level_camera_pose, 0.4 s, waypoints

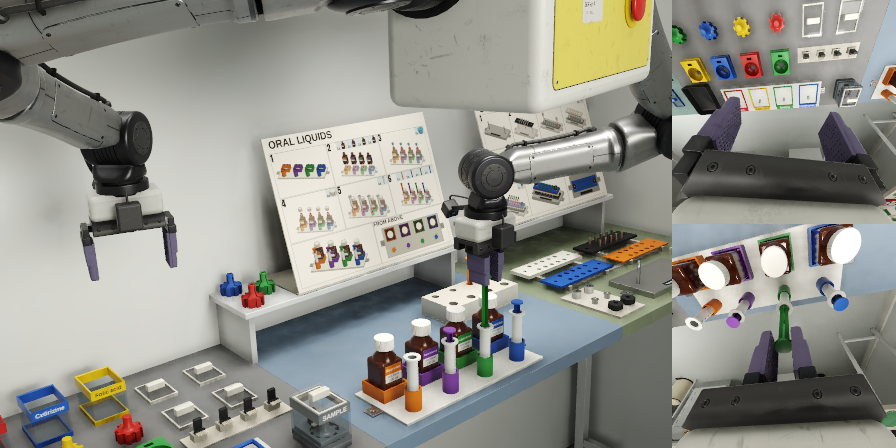R 227 445 1185, 0 100 0, 79 0 61, 19. L -299 327 985, 0 100 0, 93 0 37, 94. Base. Camera 1486, -1 28 96, 100 5 0
R557611546500600500579500561019 L425582496500600500593500537094 B500500500

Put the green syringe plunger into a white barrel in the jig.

R557623546499600500579501561000
